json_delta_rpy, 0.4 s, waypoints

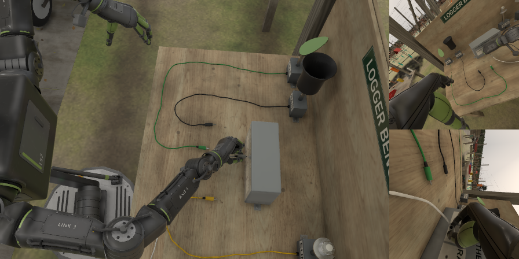R 695 -9 63, 75 -10 -66, 16 99 3, 0, tips 15 35 124, 16 56 125, 6 44 70, -10 40 62, -21 40 56. L 361 272 345, 0 0 -100, -100 0 0, 96, tips 15 12 123, 21 -106 124, 4 -106 125, -13 -107 122, -28 -104 102. Base. Camera 498 -407 1074, 4 45 -89, 100 -8 1

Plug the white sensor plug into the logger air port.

{"right": {"position": {"x": 9.5, "y": -6.6, "z": 1.9}, "rotation": {"roll": -0.1, "pitch": -0.2, "yaw": -0.2}, "thumb": {"thumb_x": 3.5, "thumb_y": 31.5, "thumb_z": -15.0}, "index": {"index_x": 6.0, "index_y": -30.0, "index_z": -17.0}, "middle": {"middle_x": 0.0, "middle_y": 0.1, "middle_z": -4.7}, "ring": {"ring_x": 0.1, "ring_y": 1.1, "ring_z": -4.3}, "little": {"little_x": -0.1, "little_y": 0.2, "little_z": -2.7}}, "left": {"position": {"x": -0.1, "y": 0.2, "z": 0.0}}, "base": {"forward": 0.1, "left": 0.0, "turn_left": 0.0}}
